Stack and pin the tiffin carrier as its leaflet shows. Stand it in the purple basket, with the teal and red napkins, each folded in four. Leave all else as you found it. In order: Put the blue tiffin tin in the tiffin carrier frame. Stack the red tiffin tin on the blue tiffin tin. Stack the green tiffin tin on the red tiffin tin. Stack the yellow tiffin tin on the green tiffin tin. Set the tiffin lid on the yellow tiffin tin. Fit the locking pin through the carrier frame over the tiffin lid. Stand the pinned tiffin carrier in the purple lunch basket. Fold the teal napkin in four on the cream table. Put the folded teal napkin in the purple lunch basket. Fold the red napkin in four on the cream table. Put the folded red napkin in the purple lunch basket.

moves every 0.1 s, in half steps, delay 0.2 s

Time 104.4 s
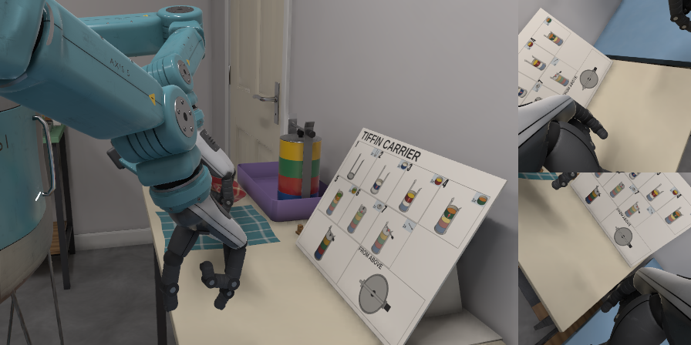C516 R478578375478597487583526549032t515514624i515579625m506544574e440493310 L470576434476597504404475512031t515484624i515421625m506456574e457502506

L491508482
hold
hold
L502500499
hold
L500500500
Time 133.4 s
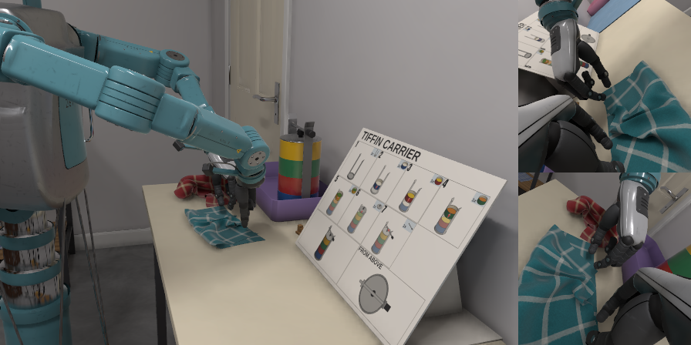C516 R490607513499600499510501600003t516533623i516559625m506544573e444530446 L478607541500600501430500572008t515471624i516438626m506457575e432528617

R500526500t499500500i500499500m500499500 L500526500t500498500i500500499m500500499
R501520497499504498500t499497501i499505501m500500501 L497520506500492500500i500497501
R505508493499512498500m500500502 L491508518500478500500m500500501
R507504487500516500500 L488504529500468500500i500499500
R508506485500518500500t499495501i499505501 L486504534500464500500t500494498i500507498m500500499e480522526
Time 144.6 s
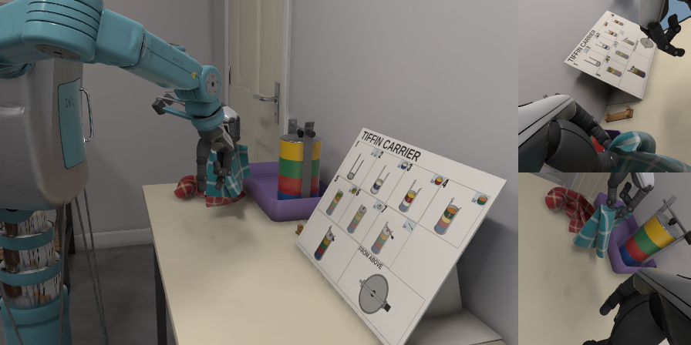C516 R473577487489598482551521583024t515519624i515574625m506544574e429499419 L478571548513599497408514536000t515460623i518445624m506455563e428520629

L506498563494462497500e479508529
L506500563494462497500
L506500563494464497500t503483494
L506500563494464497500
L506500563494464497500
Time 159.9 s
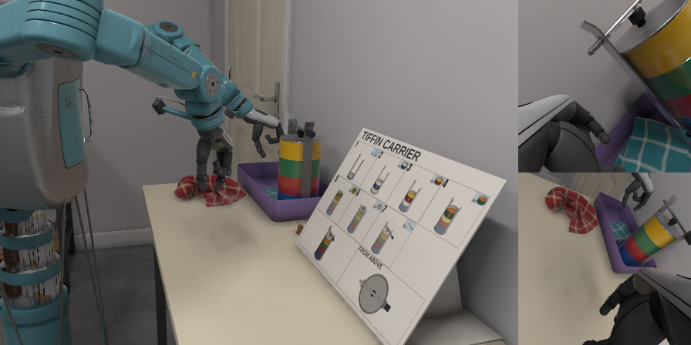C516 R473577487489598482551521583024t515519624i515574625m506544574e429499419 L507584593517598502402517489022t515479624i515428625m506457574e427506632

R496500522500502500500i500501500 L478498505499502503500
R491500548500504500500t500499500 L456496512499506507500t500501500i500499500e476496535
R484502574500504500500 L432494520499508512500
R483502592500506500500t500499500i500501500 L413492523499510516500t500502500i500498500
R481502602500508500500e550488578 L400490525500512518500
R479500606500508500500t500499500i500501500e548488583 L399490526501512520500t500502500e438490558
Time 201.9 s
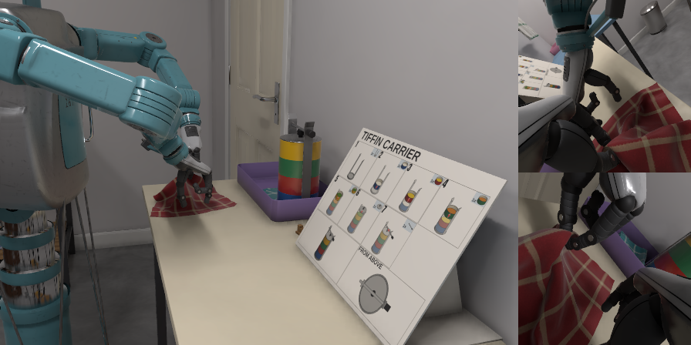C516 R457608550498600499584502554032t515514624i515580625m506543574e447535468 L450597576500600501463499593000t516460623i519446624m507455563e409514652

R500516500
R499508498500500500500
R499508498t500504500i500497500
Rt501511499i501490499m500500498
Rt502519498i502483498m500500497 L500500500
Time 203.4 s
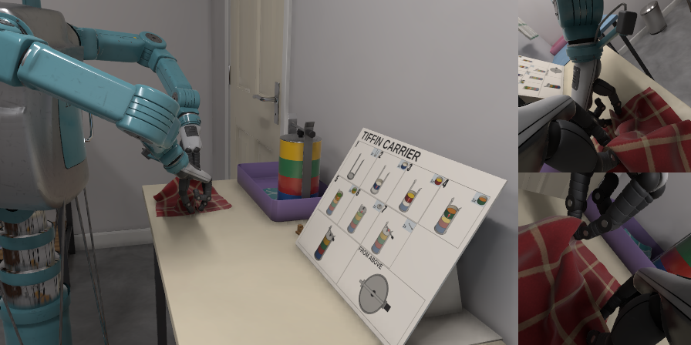C516 R457613550499600500584501554010t515528623i516565624m506543571e445539468 L450597576500600501463499593000t516460623i519446624m507455563e409514652

Rt500493501i499508501m500501502
Ri499507501
Rt500504500i500500501
Rt501513498i501491499m500500499
Rt501521495i502483496m500500497
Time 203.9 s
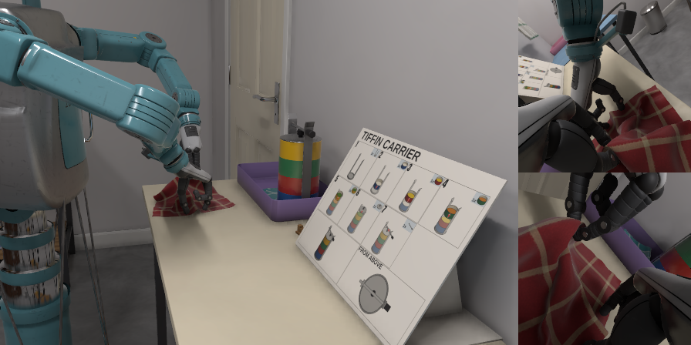C516 R457612550499600500584500554024t515519625i515573625m506543574e445538468 L450597576500600501463499593000t516460623i519446624m507455563e409514652

Rt502520495i503480495
Rt501512497i501488497m500500497
Rt500502501i500499501m500500497
Rt499497502i499503502
Rt499495502i499505502m500500499
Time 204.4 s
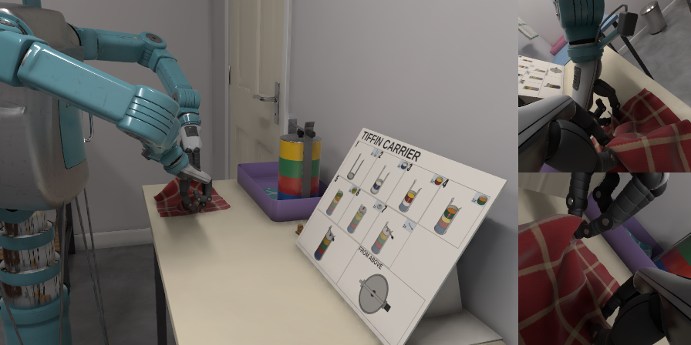C516 R457613550499600500584501554000t517540620i517556622m506543571e445539468 L450597576500600501463499593000t516460623i519446624m507455563e409514652

Rt499490502i498508502m500500502
Rt499488503i498510503m500500505
Rt500488503i499510503m500500505
Rt500490502i499509502m500500502
Rt500492501i499509501m500500502
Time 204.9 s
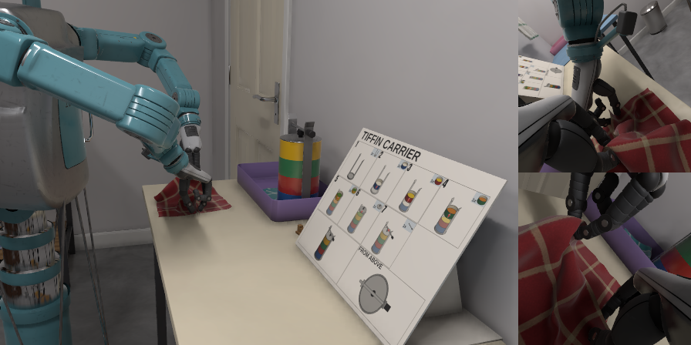C516 R457613550499600500584501554003t515534623i516560624m506543571e445539468 L450597576500600501463499593000t516460623i519446624m507455563e409514652

Rt500493501i499508501
Rt500500501i499502501
Rt500508499i500495499m500500499
Rt501516496i501488497m500500497
Rt502522493i503481494
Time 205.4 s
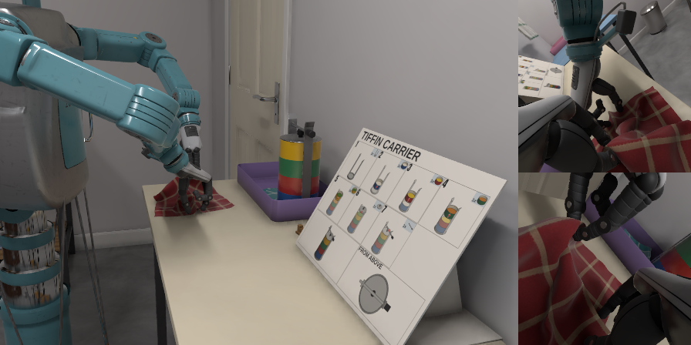C516 R457612550499600500584501554015t515525625i515567625m506543574e445538468 L450597576500600501463499593000t516460623i519446624m507455563e409514652

Rt502516495m500500497
Rt501509497m500500497
Rt501509497m500500497
Rt501509497i501491497m500500497
Rt501510497m500500497
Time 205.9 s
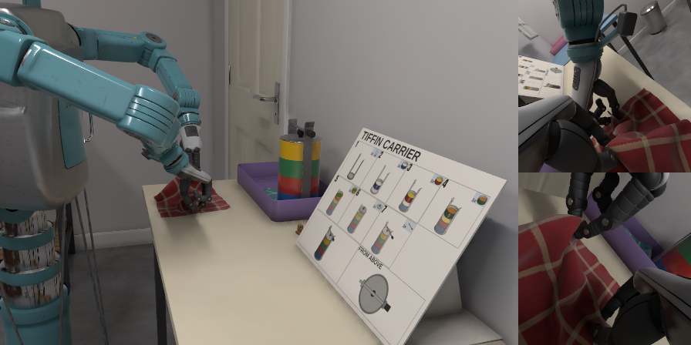C516 R457613550499600500584501554000t516541621i517555622m507543570e445539468 L450597576500600501463499593000t516460623i519446624m507455563e409514652

Ri501490497m500500497
Rt501511496i502490496m500500497
Ri502489496m500500497
Rt501512496m500501498
Rm500501498
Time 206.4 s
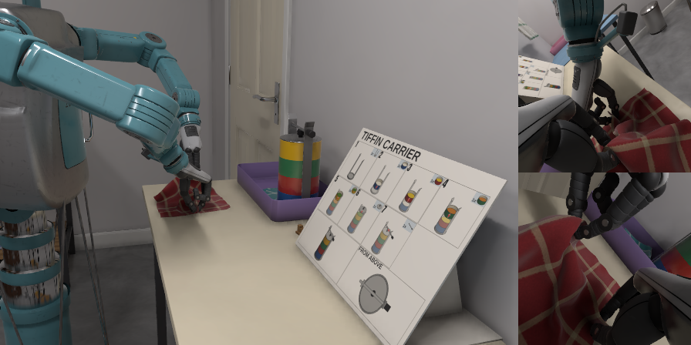C516 R457613550499600500584501554000t516541622i517555623m507543565e445539468 L450597576500600501463499593000t516460623i519446624m507455563e409514652

hold
Ri502488496m500501499
hold
Rt501513495
Ri502487495
R501506497 L501500497
R505504484 L505504488
R511502469 L510506477
R514500461 L512508467
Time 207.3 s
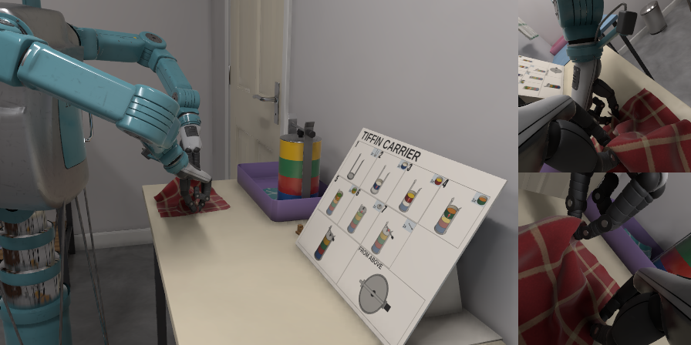C516 R457613550499600500584501554000t516540622i517555624m507545563e445538467 L450597576500600501463499593000t516459623i519446624m507455563e410515651

R514500459 L511508465
R514498459e501484463 L512508467
R513496459e499482464 L512508467
R515496460e497486463 L512508467
R514496461e497488463 L512508467
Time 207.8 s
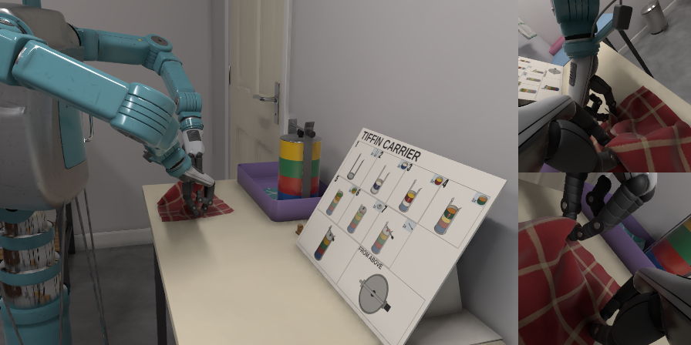C516 R460612540499600500584501554000t516540622i516555624m507545563e445535457 L453599567500600501464499593000t515460623i519446624m507455563e416517645

R513496464e497488468 L511508469
R509496470e495490473 L509506475
R505498484e497494486 L505502484
R502500495
hold
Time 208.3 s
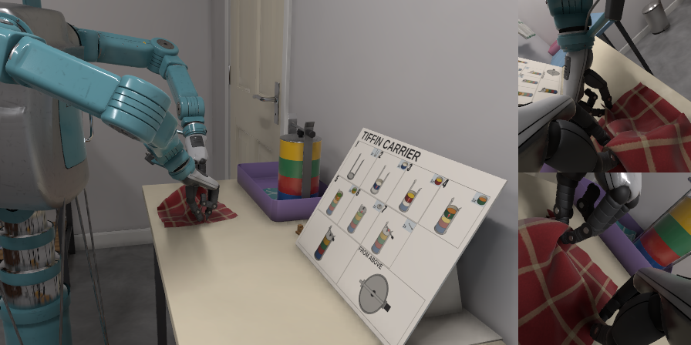C516 R463611531499600500584501554000t516540622i516555624m507545563e444533450 L456601560500600501464499593000t515460623i519446624m507455563e421519639

hold
hold
hold
hold
hold
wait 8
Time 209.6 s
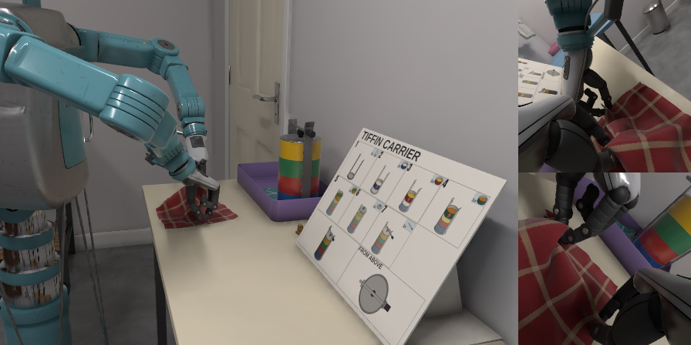C516 R463611530499600500584501554000t516540622i516555624m507545563e444533450 L456601559500600501463499593000t515459623i519446624m507455563e421519639

hold
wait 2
R504500486 L503508489
R508502473 L507516478
R511502465 L508520473
R513500464 L510520472
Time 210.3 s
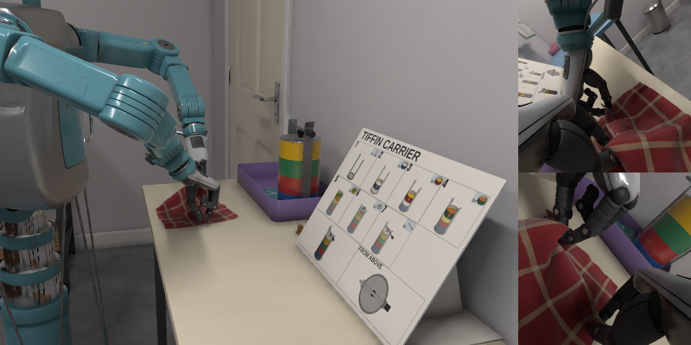C516 R464611529499600500584501554000t516540622i516555624m507545563e444533449 L456602558500600501463499593000t515460623i519446624m507455563e421520638

R513500464 L509520470
R511502465 L509520470e518512470
R511502465e493486474 L509518470
R511502465 L509518470
R510500468 L509516470
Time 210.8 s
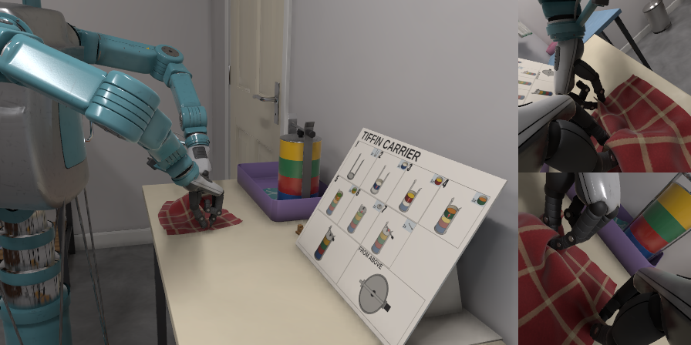C516 R467612520499600500584501554000t516540622i516555624m507545563e441531441 L458607551500600501463499593000t515460623i519446624m507455563e426524631

R508500473 L508514476
R505500484 L504508486
hold
hold
hold
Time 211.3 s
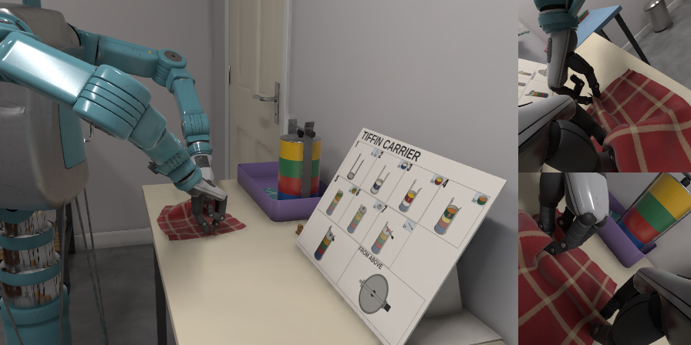C516 R469612512499600500584501554000t516540622i516555624m507545563e439529435 L460611544500600501464499593000t515460623i519447624m507455563e429527624

hold
Lt501492497i499506497m500500502
Lt500506500i497494500m500500506
Lt500515502i497485502
Lt501517502i498484502m499501509
Lt500512501i499489501
Lt500505500i500496500m500501504
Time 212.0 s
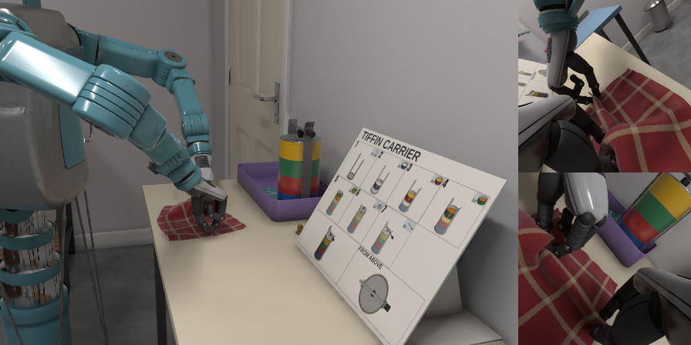C516 R469612512499600500584501554000t516540622i516555624m507545563e439529435 L460611544500600501463499593007t515468624i516437625m507456569e429527624

Lt500501500m500500501
L500496500
L499482503
L498462505
L497448508500498500500
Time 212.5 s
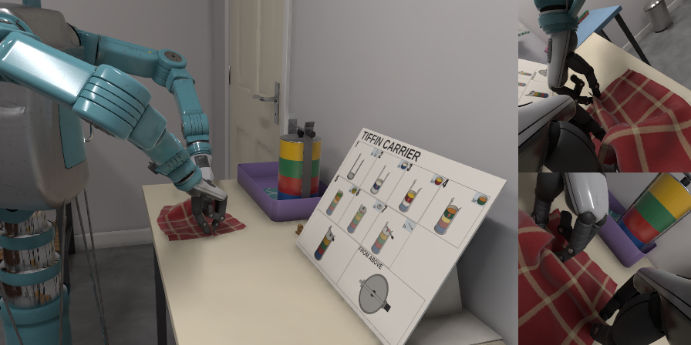C516 R469612512499600500584501554000t516540622i516555624m507545563e439529435 L460610544500600501464499593018t515476624i515430625m506457574e429527625

L496442509501494502500t500501500i500499500
L491446514503484505500
R501500497 L488456515504474507500t500502500i500498500
R503500489 L486466516505468506500
R507500478 L485476515505466506500t500502500i500498500e491492514
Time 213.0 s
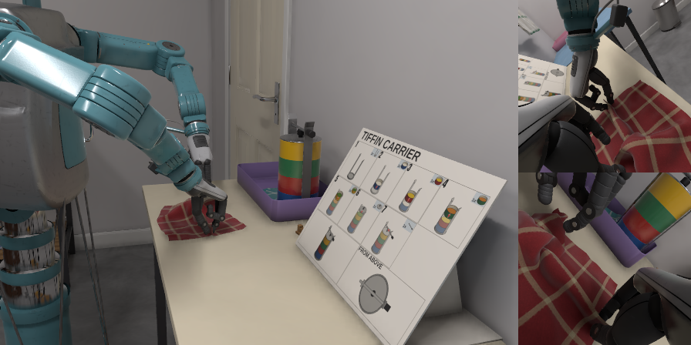C516 R469612512499600500584501554000t516540622i516555624m507545563e439529435 L459597547498600502456497590019t515477624i516430625m506457574e427520630

R508500476 L487480514505466506500e494494510
R508500476 L487478514505466506500t500502500i499498500e494496510
L488480515504466507500e496496509
R502500495 L486480516504466507500t500502500i500498500
L485480515505466506500
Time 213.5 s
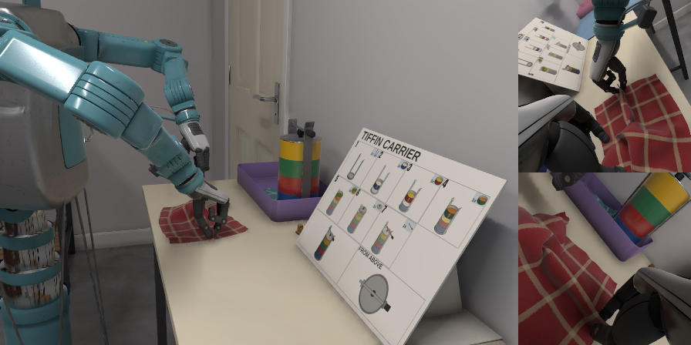C516 R470612507499600500584501554000t516540622i516555624m507545563e437527432 L455590551491599505431490571022t515479624i515427625m506457574e425518634

L487480514505466506500t500502500i500498500
L487480514505466506500t500502500
L485480515505466506500t500503500i500498500
L485480515505466506500
L485480515505466509500t500502500i500498500
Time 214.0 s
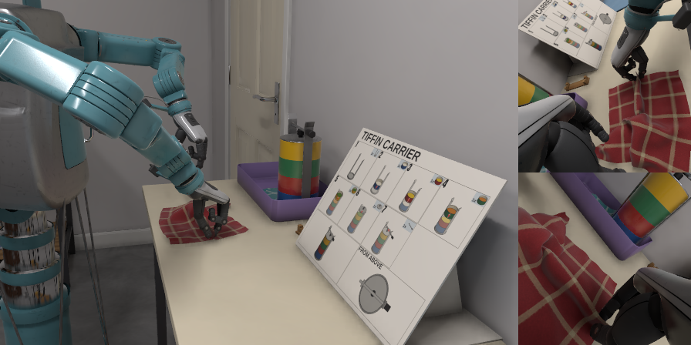C516 R470612507499600500584501554000t516540622i516555624m507545563e437527431 L451584555484599505412483545026t515481624i515425625m506457574e424517635

L486480516505466509500
L488480515505466506500t501502500i500498500e505482493
L489482513505470506500i500499500
L489486510505476504500t500501500
L493494508504486503500
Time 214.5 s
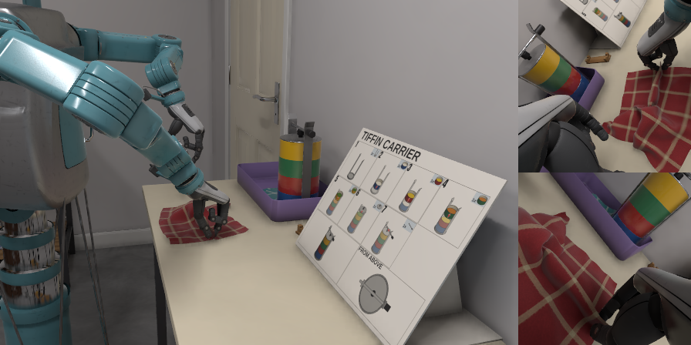C516 R471612507499600500584501554000t516540622i516555624m507545563e437527432 L447579559476597502404476515030t515484624i515422625m506457574e425514635

L497498504
hold
hold
L505516493500496496500
L510536484500490491500t500499500i500501500
L512558476501486484500
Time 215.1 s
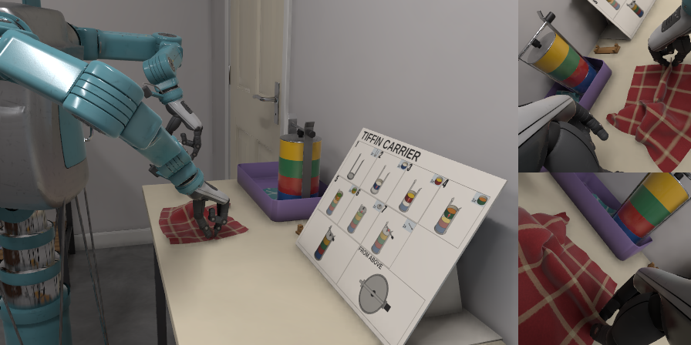C516 R470612507499600500584501554000t516540622i516555624m507545563e437527432 L445578561474597502404474506030t515485624i515422625m506457574e425513634

L516570471500482479500
L517578468501478477500e519558445
L518576470501478477500t500499500
L516566474501484481500
L509554482500490487500
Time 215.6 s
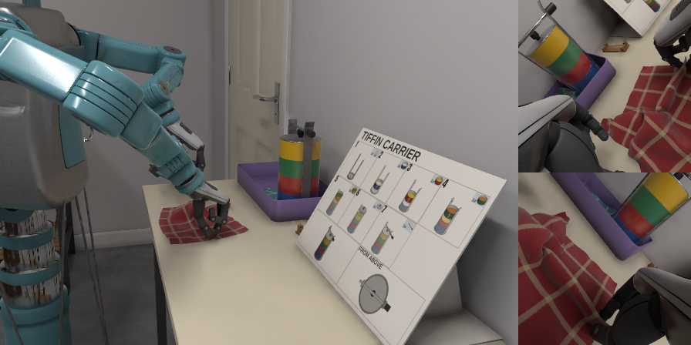C516 R470612507499600500584501554000t516540622i516555624m507545563e437527432 L450593554488599500401489492029t515484624i515423625m506457574e429525624

L504540491500494491500
L503532496
L501528497
L500528500e499510494
L501528502
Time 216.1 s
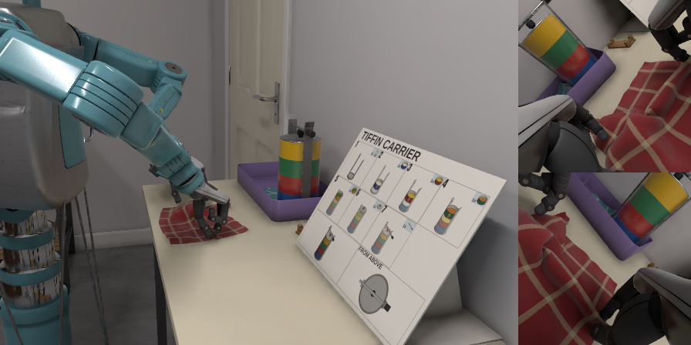C516 R470612507499600500584501554000t516540622i516555624m507545563e437527432 L453606550499600500402499483029t515483624i515423625m506457574e429536616

L501524502t500503500i500498500
L499514503
L499504503500498500500t500503500i500497500
L500504504t500504500i500495500
L498502505t500502500
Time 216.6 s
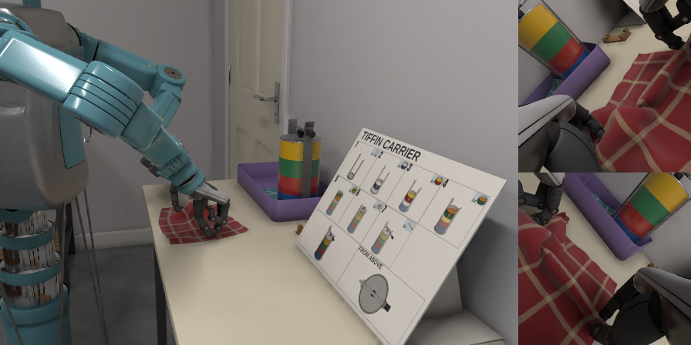C516 R470612507499600500584501554000t516540622i516555624m507545563e437527432 L453612550500600500402500483031t515485624i515422625m506457574e429538615

L499502507t500505500i500492500
L499502507t500502500i500495500
L499502507t500506500i500492500
Lt500503500i500496500
L500502504t500508500i500492500
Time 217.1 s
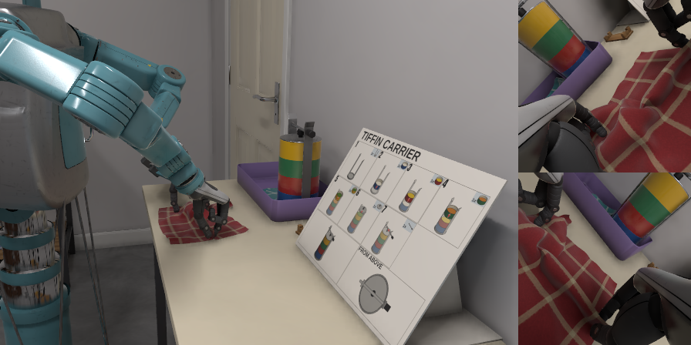C516 R470612507499600500584501554000t516540622i516555624m507545563e437527432 L453613552500600500402500482039t515490624i515414625m506457574e428538616

L500502504t500505500i500496500
L498502505t500509500i500493500
L498502505t500507500i500495500
L500502504t500509499i500493499
L500502504t500508499i500494499
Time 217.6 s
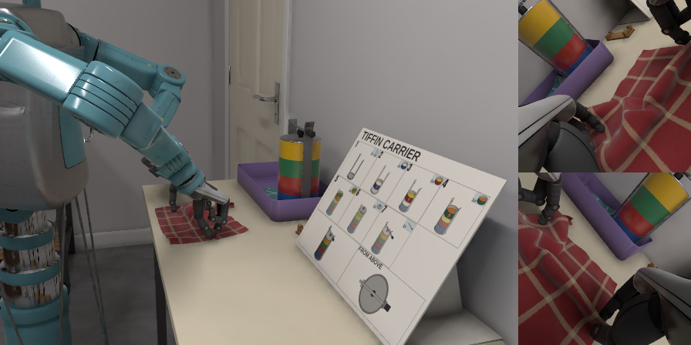C516 R470612507499600500584501554000t516540622i516555624m507545563e437527432 L452613553499600500402499482054t515499624i515404625m506457574e428538617

L500500504t500508499i500495499
L500500504t500506499i500496500
L500500504t500502500
L500500504t500499501i500501501
L500500504t500499500i500501500
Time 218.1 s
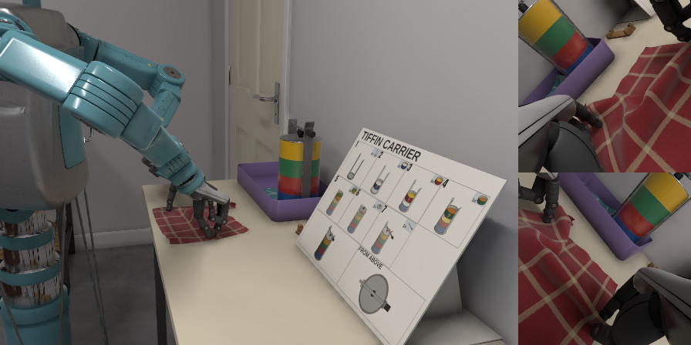C516 R470612507499600500584501554000t516540622i516555624m507545563e437527432 L452613554499600500402499482069t515510623i515397624m506457574e428538618

L500500504t500499500
L498500505t500502499i500497499
Li500495498
Li500494498
L501500502t500501500i500497499
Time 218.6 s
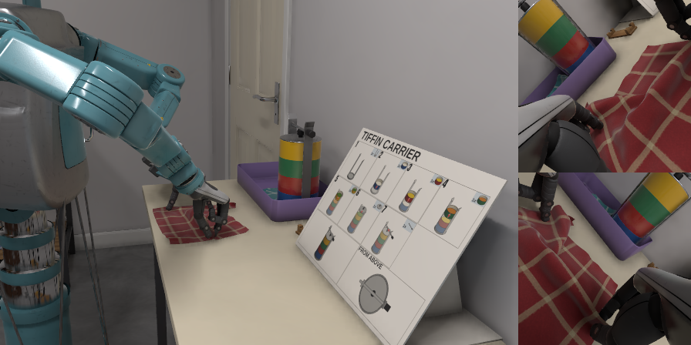C516 R470612507499600500584501554000t516540622i516555624m507545563e437527432 L452613555499600500402499482068t515510623i515399625m506457574e427538619

hold
hold
hold
Li500501500
hold
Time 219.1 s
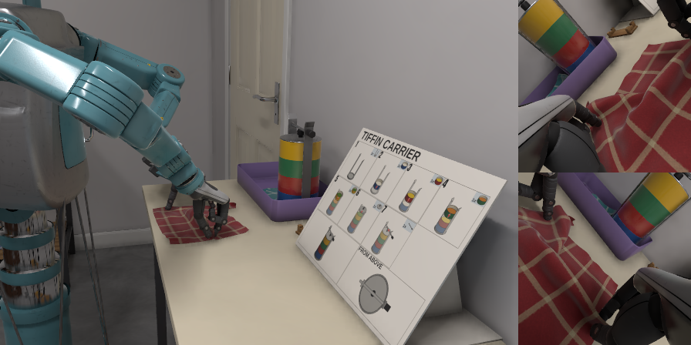C516 R470612507499600500584501554000t516540622i516555624m507545563e437527432 L452613556499600500402499482072t515512623i515394623m506457574e427538620

L500490500
L500482500e505484502
L500478500
L502482499500502500500t500497501i500502501
L511490503500506500500
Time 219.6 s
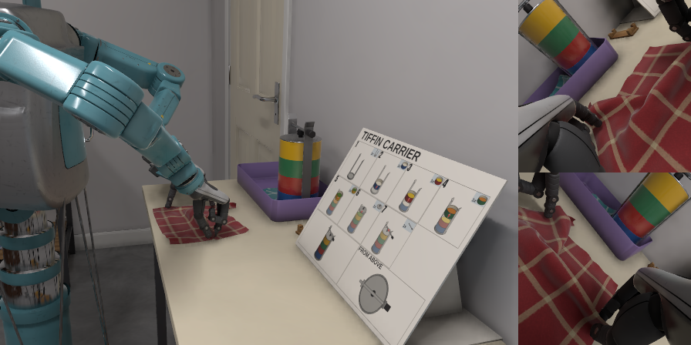C516 R470612507499600500584501554000t516540622i516555624m507545563e437527432 L452611556499600500402499482072t515512623i515395624m506457574e428536620

L521496509500510500500t500495501i500505502
L523500510500512500500
L521500509500510500500
L514500504500506500500
hold
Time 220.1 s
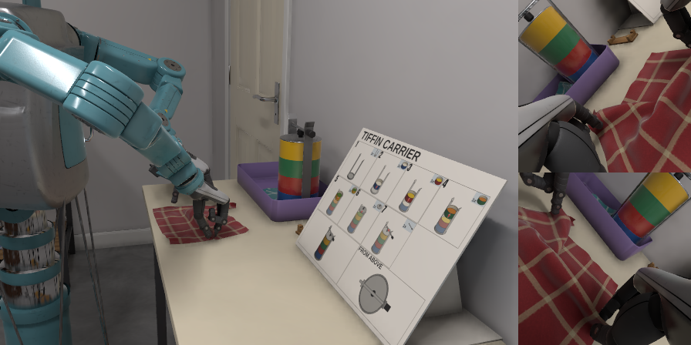C516 R470612507499600500584501554000t516540622i516555624m507545563e437527432 L456608557499600500401499489064t515507624i515399625m506457574e428532623

L500500500
Lt500496500
Lt500491500i500506500
Lt500487500i500510500
Lt500488500i500510499
Lt500488500i500509499
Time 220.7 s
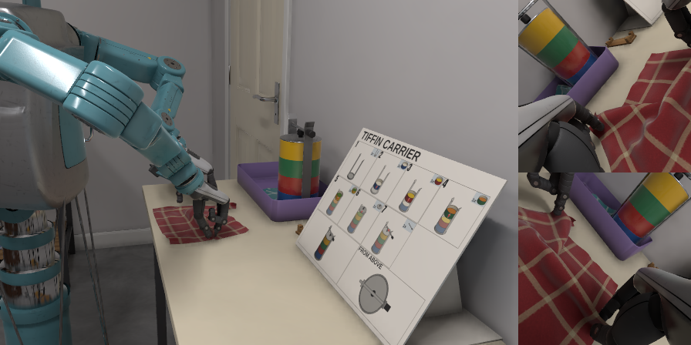C516 R470612507499600500584501554000t516540622i516555624m507545563e437527432 L457608558499600500400499491052t515498624i515407626m506457574e427532623

Lt500494500i500510500
Lt500495500i500506500
Lt500501500i500501500
Lt500495500i500505500m500500499
Lt499500500i500502500m500499500
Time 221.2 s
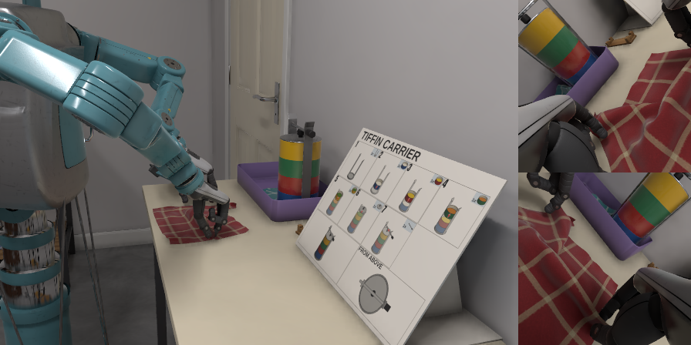C516 R470612507499600500584501554000t516540622i516555624m507545563e437527432 L457608558499600500400499491035t515488624i515418625m506457574e427532623

Lt500496500i500505500
Lt500501500i500499500m500500501
L500502500i500499500
L500510500t500501500
L500518500
L500522500
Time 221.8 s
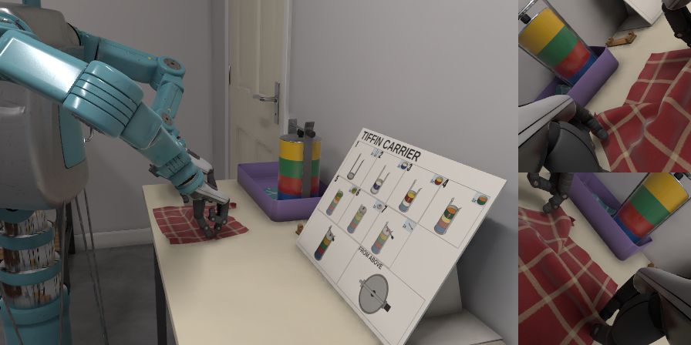C516 R470612507499600500584501554000t516540622i516555624m507545563e437527432 L457609558499600500400499491033t515486624i515420625m506456575e427533623

L500520500
hold
hold
L500504500t500497500i500502500
Lt501492499i501507499m500500499
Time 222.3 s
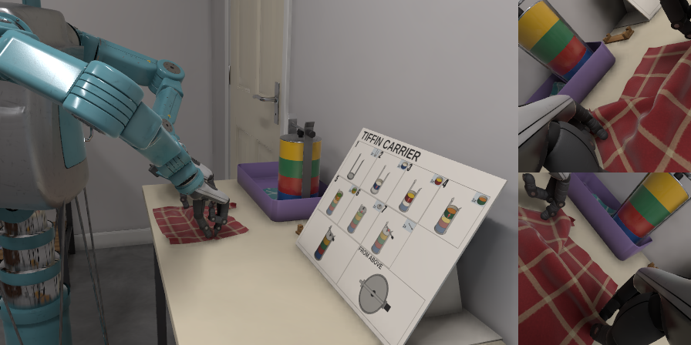C516 R470612507499600500584501554000t516540622i516555624m507545563e437527432 L457612558500600500400500491033t515486624i515420625m506456575e427535623

Lt501485498i501514498m500500497
Lt501480497i502520497
Lt501484497m500500497
Lm500500497
Lt500498500i500502500
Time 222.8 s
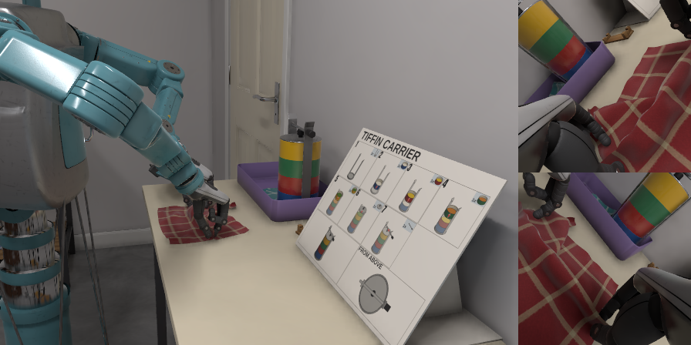C516 R470612507499600500584501554000t516540622i516555624m507545563e437527432 L457613558499600500400499491008t516470622i517437623m506456572e427535622

Lt499503501i499497501m500500499
Lt499510503i499491503m500500502
Lt499513503i498487503m500501504
Lt499512502i498488502
Lt500509501i499490501m500500502
Lt500507501i499492501m500499501
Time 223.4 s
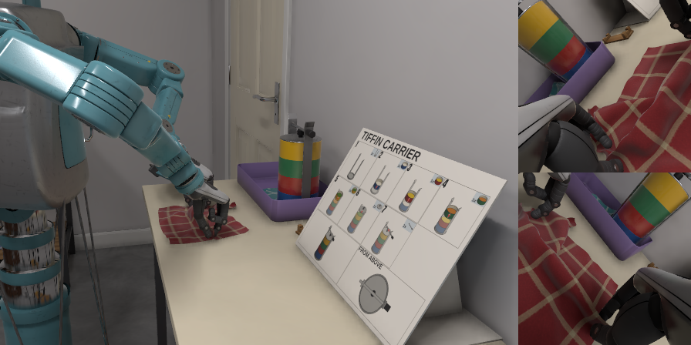C516 R470612507499600500584501554000t516540622i516555624m507545563e437527432 L457613557500600500400500491011t515472624i516435624m506457571e427535622

Lt500505500m500499501
Lt500499500i500500501
Lt501490499i501507499
Lt501482497i502514497m500500497
Lt502477494i503520494
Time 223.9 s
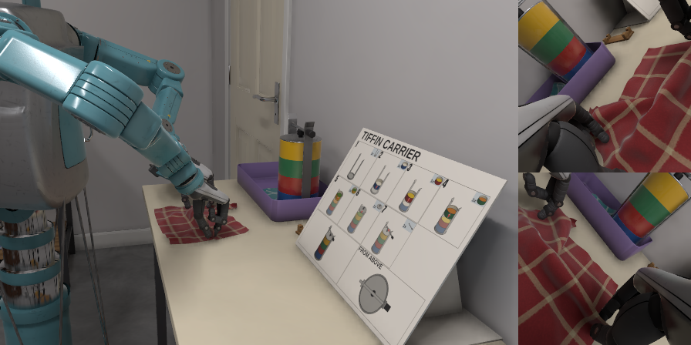C516 R470612507499600500584501554000t516540622i516555624m507545563e437527432 L457612557500600500400500491025t515482625i515426626m506456574e427535623

Lt501482495m500500497
Lt501489497i501509498m500500497
Lm500500497
Lt500494499i500506499m500500497
Lt500492498i500508498m500500497
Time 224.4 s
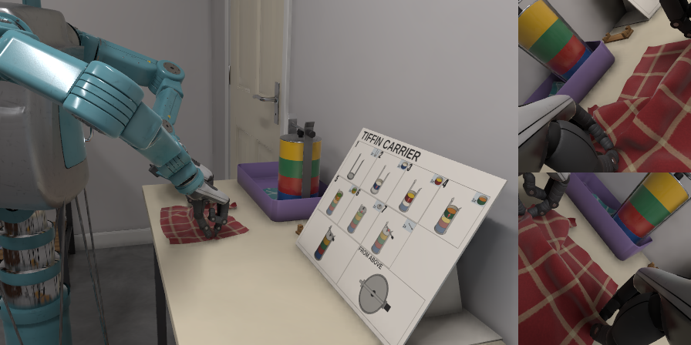C516 R470612507499600500584501554000t516540622i516555624m507545563e437527432 L457613558499600500400499491000t517459621i518444622m506456570e427535622

Lt501490497i501509497m500500497
Lt501489497i502510497m500500497
Lt501489496m500500497
Lt501488496i502511496m500499498
Li501512495m500499498
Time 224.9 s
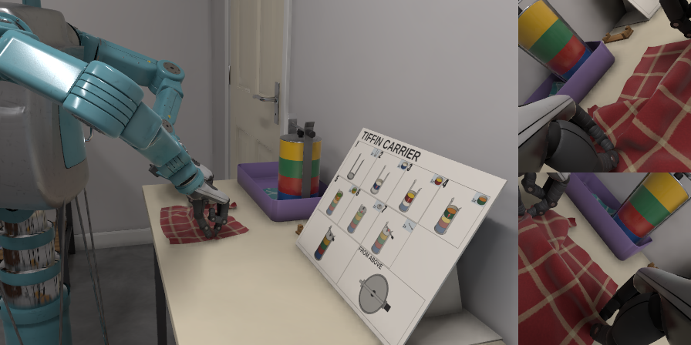C516 R470612507499600500584501554000t516540622i516555624m507545563e437527432 L457613558499600500400499491000t516459622i517445623m507456565e427535622

hold
Lt501487495
Li502513495
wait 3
R500480500 L500480500e506482503
R500460500 L500458500e508470507
R500444500 L500440500e507464510
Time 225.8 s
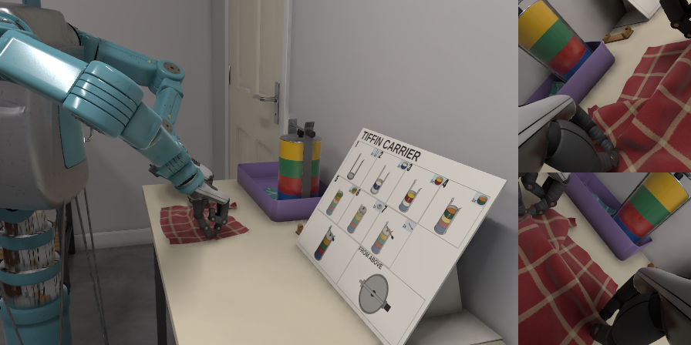C516 R470610507499600500584501554000t516540622i516555624m507545563e437526431 L457611558499600500400499491000t516459622i516445623m507455563e427534623

R500436500 L500432500e507460512
R503432501 L501428502e505458513
R505432506 L503428505e503456514
R512438519500502500500 L509434518
R519446533500504500500 L518442534
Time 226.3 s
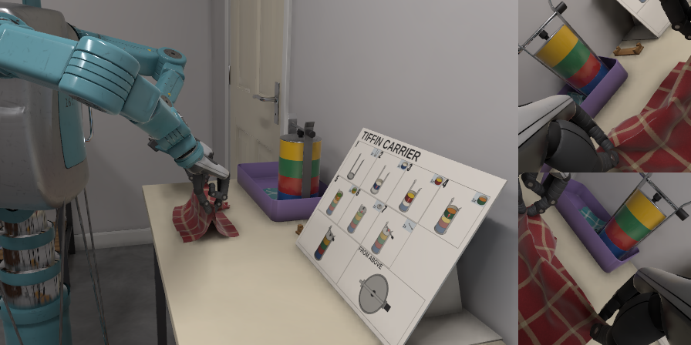C516 R471593507499600500584501554000t516540622i516555624m507545563e437516428 L458593558500600500400500491000t516459622i516445623m507455563e429523626

R528460549500504500500e529472541 L528460549
R533474559500504500500 L532474558
R537486562500506500500 L534484561500498500500
R537490562500506500500 L534488561
R537490562500506500500 L534492561e469484539
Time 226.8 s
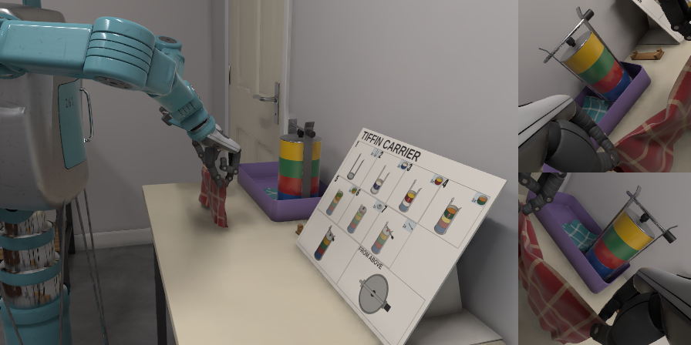C516 R479584520499600500587501550000t516540622i516555624m507545563e444510440 L465583571499600500400499490000t516459622i516445623m507455563e423515637

R538490564501506497500 L533492564e470480534
R538490564501504497500 L533490564
R535492558502504499500 L532492560501498497500
R530494548502504499500 L528492549
R520496534 L520494534
